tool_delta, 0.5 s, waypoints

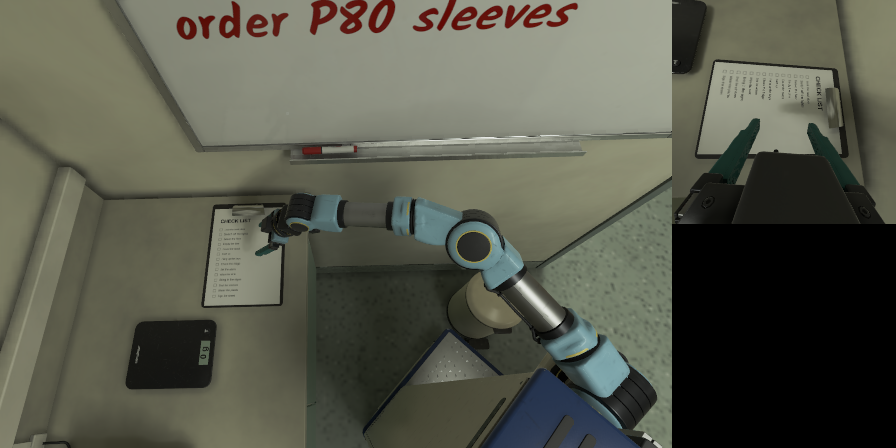R -226 972 382, -55 83 7, 5 -5 100, 70. Camera 1067, -2 92 40, 100 2 0

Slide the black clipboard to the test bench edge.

R491489565504502505501
